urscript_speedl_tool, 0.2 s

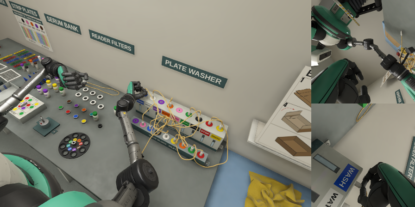R -14 604 709, 81 14 57, -58 6 81, 0, tips 17 38 107, 19 52 109, 7 45 63, -10 42 56, -22 42 51. L -259 477 602, 99 -10 4, -4 0 100, 6, tips 17 -32 106, 18 -62 108, 6 -44 74, -10 -40 66, -21 -39 59. Base. Camera 754, 5 70 71, 100 -7 0

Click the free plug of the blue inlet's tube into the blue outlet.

speedl(in_tool([-0.012, 0.000, -0.004, 0.00, 0.00, 0.00]), a=5) # right
rq_move(255) # right
set_thumb([0.000, 0.000, 0.000]) # right
set_index([0.000, 0.000, 0.000]) # right
set_middle([0.000, 0.000, 0.000]) # right
set_ring([0.000, 0.000, 0.000]) # right
set_little([0.000, 0.000, 0.000]) # right
speedl(in_tool([0.000, 0.000, 0.000, 0.00, 0.00, 0.00]), a=5) # left
rq_move(239) # left
set_thumb([0.000, 0.000, 0.000]) # left
set_index([0.000, 0.000, 0.000]) # left
set_middle([0.000, 0.000, 0.000]) # left
set_ring([0.000, 0.000, 0.000]) # left
set_little([0.000, 0.000, 0.000]) # left
set_base([0.000, 0.000, 0.00])
